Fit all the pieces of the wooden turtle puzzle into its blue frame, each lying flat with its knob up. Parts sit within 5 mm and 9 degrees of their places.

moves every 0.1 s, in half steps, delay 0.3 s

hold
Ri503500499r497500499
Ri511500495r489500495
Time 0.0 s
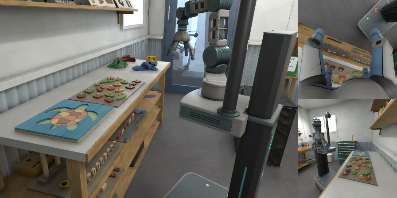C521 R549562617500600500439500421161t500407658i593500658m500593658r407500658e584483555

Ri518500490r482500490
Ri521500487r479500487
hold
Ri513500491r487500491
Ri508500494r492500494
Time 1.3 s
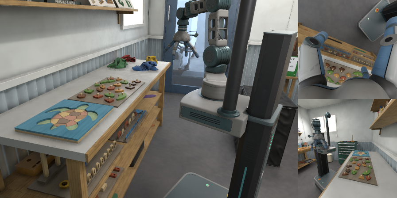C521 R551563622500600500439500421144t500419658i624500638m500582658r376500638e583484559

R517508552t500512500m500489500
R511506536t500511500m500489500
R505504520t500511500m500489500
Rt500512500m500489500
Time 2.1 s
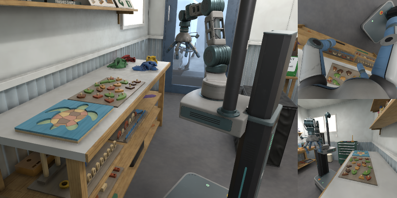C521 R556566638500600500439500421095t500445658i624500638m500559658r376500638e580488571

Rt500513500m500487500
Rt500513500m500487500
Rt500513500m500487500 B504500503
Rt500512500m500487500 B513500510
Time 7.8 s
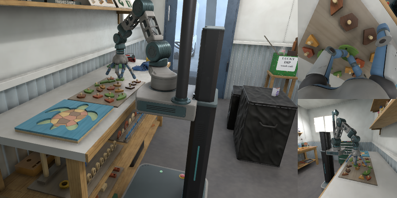C521 R447605631500600500465500407005t500488655i607500651m500512656r393500651e486490594

R465500401e487494462
R465500401e483494460
R463500399500498500500e477494459
R465500401
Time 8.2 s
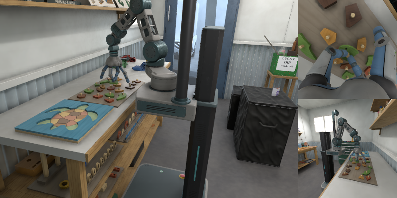C521 R440605612500600501466501406005t500488655i600500654m500513656r400500654e484488586

R467500401498498500500
R465500399
R463500401498498500500
R465500401
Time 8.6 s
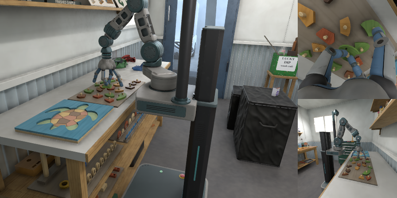C521 R431605588500600501466501406005t500488655i598500655m500513656r402500655e478487575

R465500401500498500500
R463500399
R463500399500498500500
R465500403498496500500
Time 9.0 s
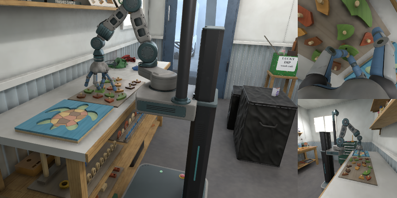C521 R424605566500600500467500405005t500488655i598500655m500513656r402500655e471486566

R469500407
R470500415
R474502431
R481506451
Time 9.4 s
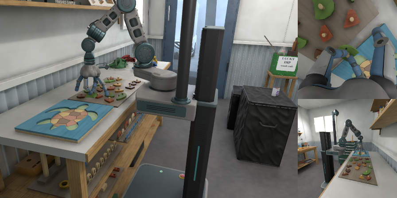C521 R417605547500600500469500405005t500488655i598500655m500513656r402500655e465487558

R489512472
R494516486
R498520494
R500520498
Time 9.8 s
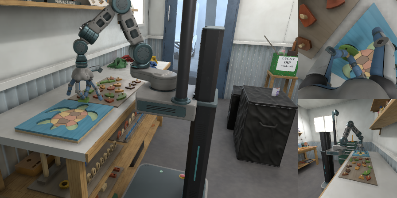C521 R411606531500600500469500405005t500488655i598500655m500513656r402500655e458489548

R502512500
hold
R500500502
hold
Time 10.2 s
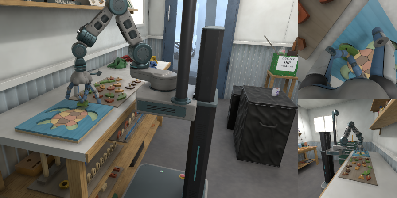C521 R411610530500600500469500405005t500488655i598500655m500513656r402500655e455491547

hold
hold
R500502500500506500500
R498504500500514500500
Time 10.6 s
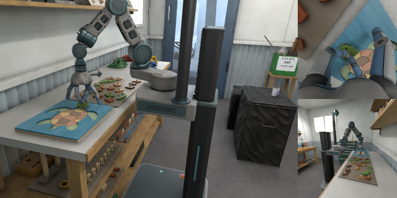C521 R411610530500600500469500405005t500488655i598500655m500513656r402500655e455491547

R496504502500516500500
R496504502498516500500
R498504502498510500500
R500504500
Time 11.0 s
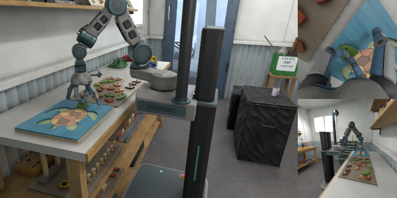C521 R410611530500600500463500407005t500488655i598500655m500513656r402500655e455491547

R502506500
R502510500
R500514500
R500512500
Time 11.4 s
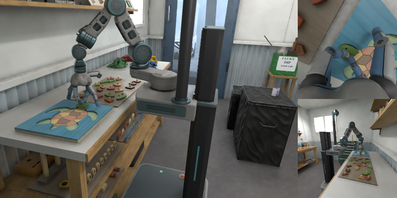C521 R410612530500600499458499409005t500488655i598500655m500513656r402500655e454491547

R500508500
R500506502
hold
hold
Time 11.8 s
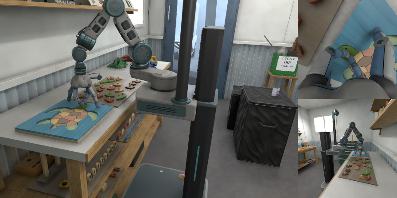C521 R410614530500600499458499409005t500488655i598500655m500513656r402500655e452492546

Rt500514492m500476485
Rt500505498m500492496
Rt500499500m500501500
Rt500497500m500503500
Rt500495500m500505500
Rt500492500i512500494m500507500r488500493
Rt500491501i515500491m500508501r485500491
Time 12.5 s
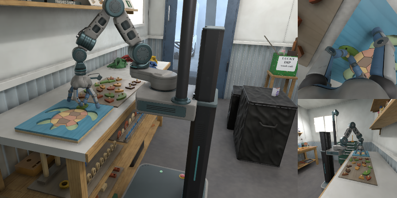C521 R410615531500600499458499409009t500486656i598500655m500515656r402500655e452493546

Rt500491502i518500489m500508502r481500488
R500498500t500493502i516500489m500507502r485500490
R500488500t500496501i513500490m500502500r487500490
R502476502t500506497i505500496m500489495r495500497
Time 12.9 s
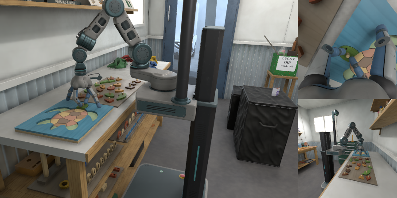C521 R410615531500600499458499409022t500479656i609500650m500521656r392500649e452493546

R502472508500502500500t500516493i498500502m500476488r504500503
R503474520500504500500t500523488i494500505m500466479
R503480540500506500500t500498501i502500498m500501501r497500498
R506486562500508500500t500489507i505500495m500518510r493500494
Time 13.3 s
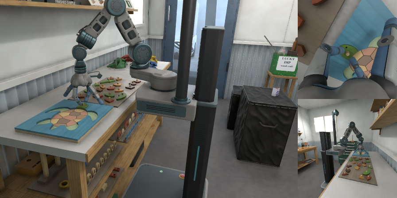C521 R410611531500600499458499409022t500478656i622500640m500519655r378500640e454492547

R510492584500512500500m500519510r493500494
R511496598500514500500
R511498602500514500500
R511500602502514498500t500499500
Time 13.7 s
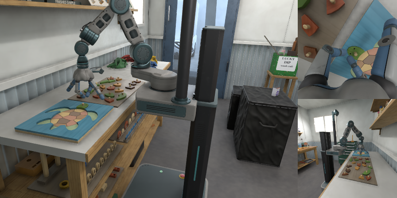C521 R411608541500600499453499412015t500481656i622500640m500515654r378500640e458489552

R511500602502516498500
R511500602500516500500
R513498604500514500500
R513500604502514500500e517510550
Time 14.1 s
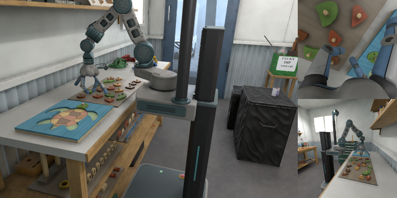C521 R414607563500600499444500417026t500478658i624500638m500522657r376500638e462489563

R509500602502514500500
R511500602502514500500
R511500602502516500500
R511500602500516500500
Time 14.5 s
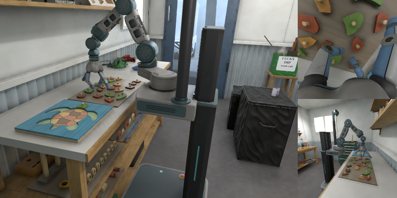C521 R417607588500600499434500425026t500477658i624500638m500522657r376500638e466491577

R511500602500514500500
R511500602502514502500
R511500602502516500500
R511498602502516500500
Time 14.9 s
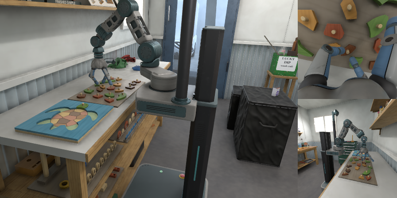C521 R419607608500600499427500431026t500477658i624500638m500522657r376500638e467493584

R511500602502514500500
R511500600502514500500
R511500596500514500500
R510500588500514502500
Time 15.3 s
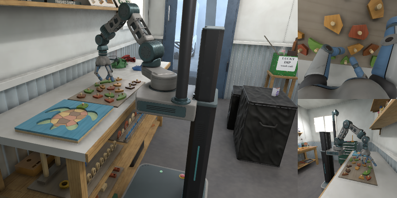C521 R421607633500600500419500441026t500477658i624500638m500522657r376500638e467499598

R508502570502510502500
R507504550502506500500
R503508530502504500500
R502514516
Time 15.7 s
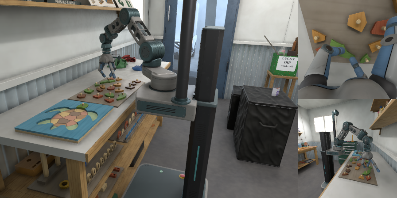C521 R424607651500600499414500449026t500477658i624500638m500522657r376500638e467505607

R500516506
R500516500
hold
hold
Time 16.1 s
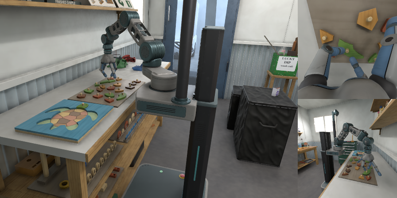C521 R424609656500600500413500450026t500477658i624500638m500522657r376500638e467508610

R500500500
hold
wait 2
R500514500t500505500m500496500
R498528500
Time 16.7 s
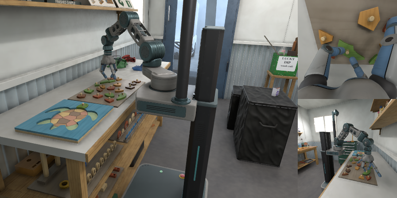C521 R424611656500600500413500450026t500477658i624500638m500522657r376500638e466509610

R498524500t500505500m500495500
R500512500t500506500m500495500
Rm500495500
Rt500503498m500496498
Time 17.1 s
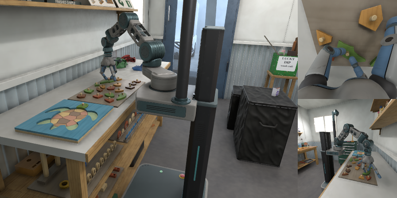C521 R424615656500600500413500450018t500482658i624500638m500519657r376500638e465511611

Rt500511494i498500502m500483491r504500504
R500496500t500512493i495500505m500482490r507500506
R500486500t500514493i493500506m500479488
R498474498t500519488i493500505m500472481r507500505
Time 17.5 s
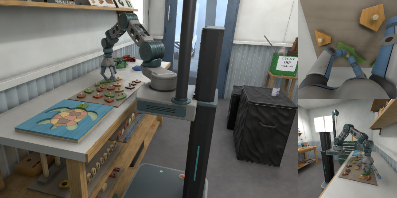C521 R424616656500600500413500450010t500486657i624500638m500515657r376500638e465511611

R496464490t500519489i493500505r507500505
R495460480t500518489i493500505r507500505
R487466460i493500505m500473482r507500505
R482476437t500517490i493500505r507500505
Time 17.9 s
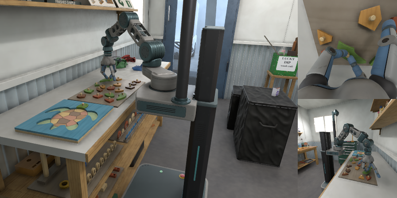C521 R424612656500600500413500450005t500489656i617500644m500513656r384500644e466510611

R474486415500502498500i493500505r507500504
R471492403i493500504r507500504
R469496397i492500504r507500504e493476452
R467498397i493500504r508500504
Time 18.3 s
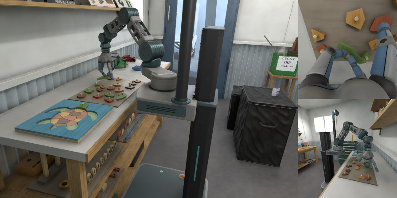C521 R421606645500600501413500451005t500489656i609500649m500513656r392500650e466504604

R471500399498502500500i494500503
R467500395
R469500395
R471500397
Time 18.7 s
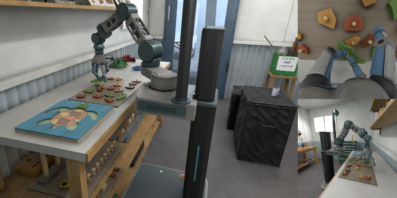C521 R414605624500600501413501451005t500489656i601500654m500513656r400500655e464498594

R469500397498502500500
R469500397
R469500397
R469500397500500500500
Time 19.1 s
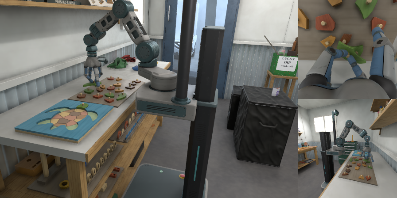C521 R408605601500600500412501452005t500489656i598500656m500513656r402500656e460495582

R469500397
R469500399500502500500
R469500399
R469500397
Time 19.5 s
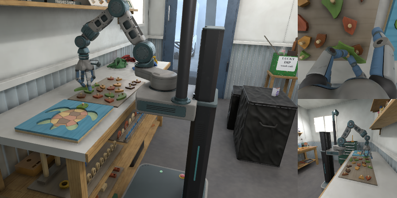C521 R401605579500600500412501453005t500489656i598500656m500513656r402500656e456493571

R469500397
R469500397498502502500
R469500397
R469500399
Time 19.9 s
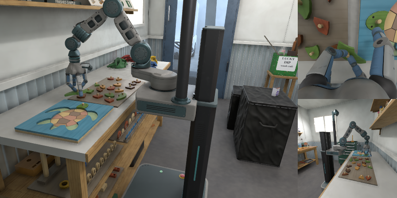C521 R394605557501600501411501454005t500489656i598500656m500513656r402500656e450494560

R471500403500500500500
R474500411t500516491
R480502429
R483506450
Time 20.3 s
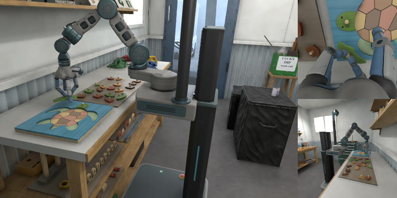C521 R387605532500600500411500455005t500489656i598500656m500513656r402500656e443496545

R491512472
R494516486m500474483
R498520496500502500500t500516491
R500520498m500475484
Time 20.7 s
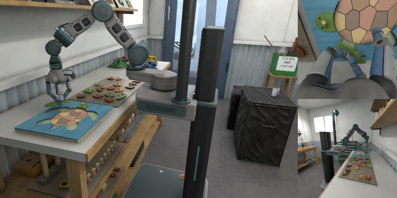C521 R383606521500600500411500455005t500488656i598500656m500513656r402500656e439498538

R500514500t500515491
hold
hold
R500498500
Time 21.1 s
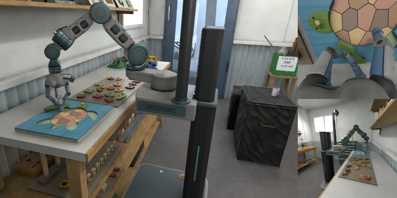C521 R383610519500600500410500456005t500488656i598500656m500513656r402500656e437500536

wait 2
R502502500500496502500
R502504500498494502500
R502504500
R500506502
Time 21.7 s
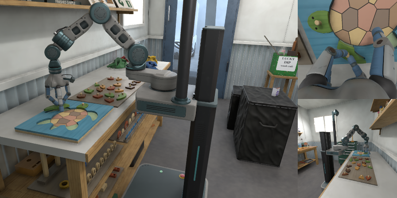C521 R383611519500600500410500456005t500488656i598500656m500513656r402500656e437501536

R500508500
R500510500
R500512500
R500512500500498500500
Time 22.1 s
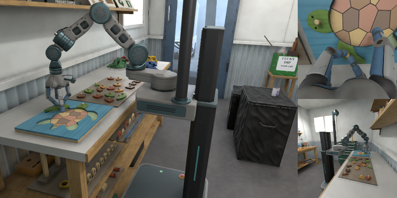C521 R383612519499600499412499453005t500488656i598500656m500513656r402500656e437501537

R500510500
R500506502500498502500
hold
R500500500
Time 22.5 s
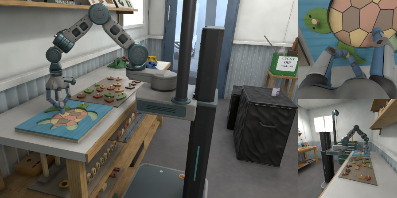C521 R383614519499600499412499453005t500488656i598500656m500513656r402500656e436502536

hold
hold
Rt500512494m500480488
Rt500504498m500493496
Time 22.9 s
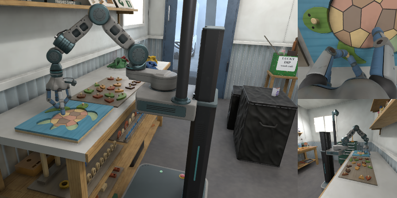C521 R383615520499600499412498452005t500488656i598500656m500513656r402500656e435502536

Rt500499500m500501500
Rt500497500m500503500
Rt500495500m500505500
Rt500491500i513500493m500508500r487500493
Rt500490501i518500489m500507501r482500489
Rt500491501i520500488m500504501r480500488
R500498502t500493502i515500489r484500489
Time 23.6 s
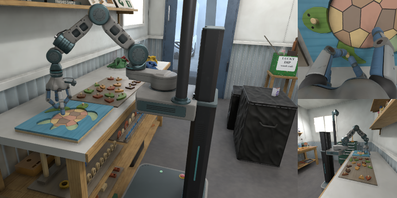C521 R383615519499600499412498452013t500485656i598500655m500517656r402500656e435502536

R500488502i510500492r490500492
R502476502t500503499m500493497e512494508
R506472506500498498500t500513494i499500500m500482491r501500500e518488512
R514474514500496500500t500503500i502500498m500501501r498500498e520486515
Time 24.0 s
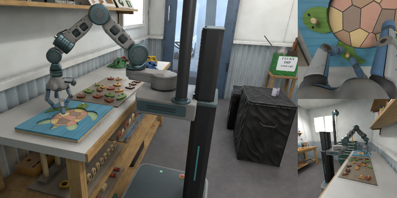C521 R383614520499600499412498452029t500474658i620500642m500522657r380500642e436501536

R527480531500494500500t500503499i500500499m500496499r500500499e527480525
R543486547500490500500t500495503i503500497m500511505r497500497
R556490564500488498500
R566496572500486498500t500497502
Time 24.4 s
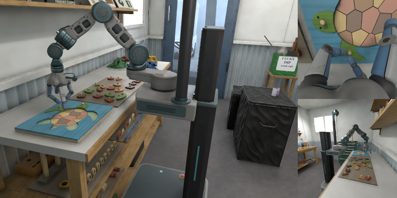C521 R385609522499600500413499450014t500481655i622500640m500514654r379500640e439499538

R570498576500484500500
R570498578500484500500
R570500578502484498500
R570500578502484498500
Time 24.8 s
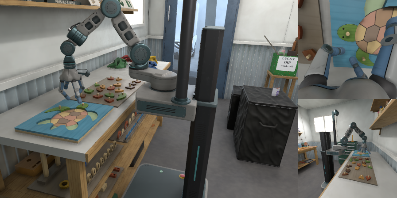C521 R399607538499600499419499441026t500477657i624500638m500522657r377500638e451492550

R570500578500484498500
R572500578500486498500
R570500576500486498500
R568500576500484498500
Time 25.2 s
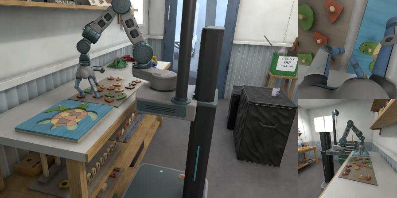C521 R415607555499600500427499431026t500477658i624500638m500522657r376500638e463488560

R566500572502484498500
R560500566502488498500e553498539
R547502553500490500500e545502537
R537504541500492500500e531504525
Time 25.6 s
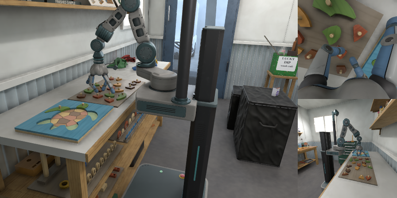C521 R429607571500600500436500423026t500477658i624500638m500522657r376500638e475486569

R521508523e514504514
R510512510
R504516506500500500500
R502516502
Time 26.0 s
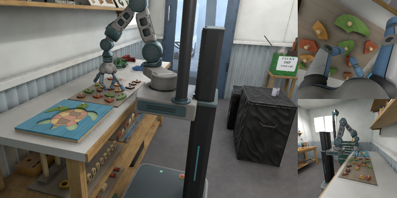C521 R437608579500600500440500420026t500477658i624500638m500522657r376500638e482486574

R500510500
hold
hold
hold
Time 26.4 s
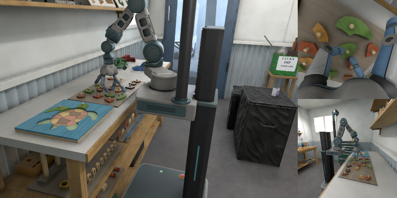C521 R438611580500600500441500420026t500477658i624500638m500522657r376500638e480487575

R500514498t500505500m500495500
R500528498e480516505
R500524500t500505500m500495500
R502510500t500505500m500495500
R500502500500500500500t500503498m500496498
